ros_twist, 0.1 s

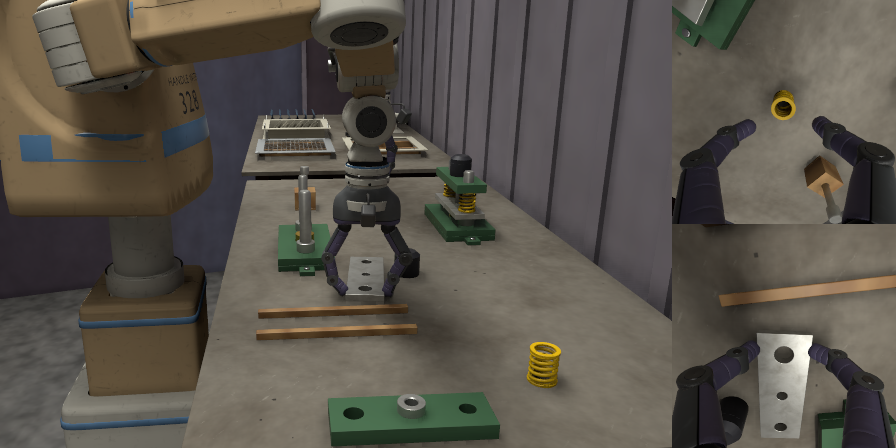R 347 -198 16, -1 -2 -100, -98 18 0, 47, tips 0 -32 146, 0 32 146. L 430 213 86, 0 0 -100, -77 -64 0, 56, tips 0 36 146, 0 -36 146. Base. Camera 214 -995 360, 11 95 -30, 99 -11 0

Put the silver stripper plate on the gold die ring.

right_twist: {linear: {x: -0.003, y: -0.055, z: 0.052}, angular: {x: -0.27, y: 0.03, z: -0.01}}
right_gripper: {position: 0.032}
right_thumb: {thumb_x: 0.000, thumb_y: 0.000, thumb_z: 0.000}
right_index: {index_x: 0.000, index_y: 0.000, index_z: 0.000}
left_twist: {linear: {x: 0.000, y: 0.000, z: 0.000}, angular: {x: 0.00, y: 0.00, z: 0.00}}
left_gripper: {position: 0.056}
left_thumb: {thumb_x: 0.000, thumb_y: 0.000, thumb_z: 0.000}
left_index: {index_x: 0.000, index_y: 0.000, index_z: 0.000}
cmd_vel: {linear: {x: 0.000, y: 0.000}, angular: {z: 0.00}}
